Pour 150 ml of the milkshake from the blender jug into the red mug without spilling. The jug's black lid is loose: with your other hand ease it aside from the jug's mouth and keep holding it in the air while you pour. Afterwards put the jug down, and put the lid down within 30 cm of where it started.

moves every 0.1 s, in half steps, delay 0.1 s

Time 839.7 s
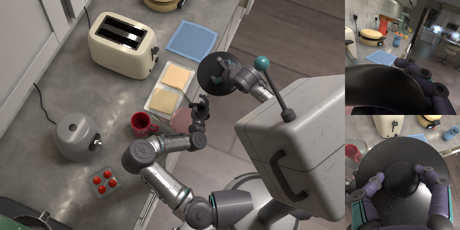C566 R542774410468574559562470572041t500470596i508520596m492526597e594752346 L530811406517498599595472483000t500495589i508523532m492525529e478788341

L470494500491500469500
L469496502491500469500
L469496505491498469500t500500501
L469496505489498467500
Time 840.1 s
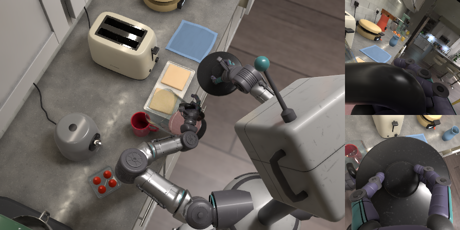C566 R542774410468574559562470572041t500470596i508520596m492526597e594752346 L523811407516498599584448485000t500495589i508523532m492525529e474791335

L470496503489500467500
L470498503489500467500
L472498504490500466500t500500499
L475498504490500466500
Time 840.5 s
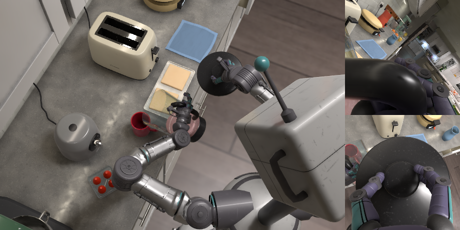C566 R542774410468574559562470572041t500470596i508520596m492526597e594752346 L516811408516499599567427488000t500495590i508523532m492526529e471793330

L475498504489500467500m500466484
L478498503490500470500
L480498503493500472500
L484498501492500477500
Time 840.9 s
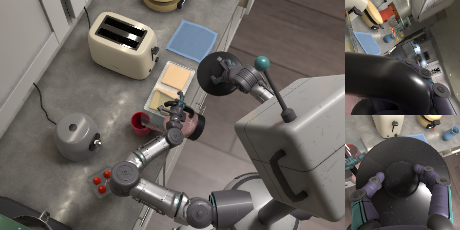C566 R542774410468574559562470572041t500470596i508520596m492526597e594752346 L511811409516499599549413492000t500496589i508523531m492526529e469795327

L487496501491500481500
L490498500493498485500
L493498500495498489500
L498496499495500494500
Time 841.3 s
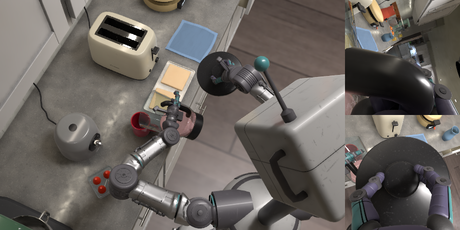C566 R542774410468574559562470572041t500470596i508520596m492526597e594752346 L509812410515500599539408494000t500495589i508524531m492526529e469796326

L501496498
hold
hold
hold
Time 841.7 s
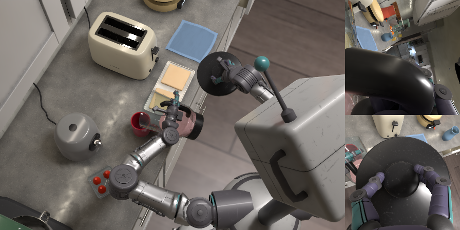C566 R542774410468574559562470572041t500470596i508520596m492526597e594752346 L509812410515500599538408494000t500495589i508524530m492526529e469796326

hold
hold
hold
Lt500500501
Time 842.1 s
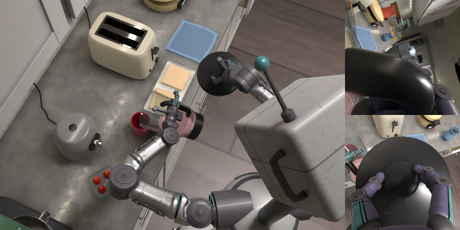C566 R542774410468574559562470572041t500470596i508520596m492526597e594752346 L509812410515500599538408494000t500495589i508524530m492526529e469796326

hold
hold
hold
hold
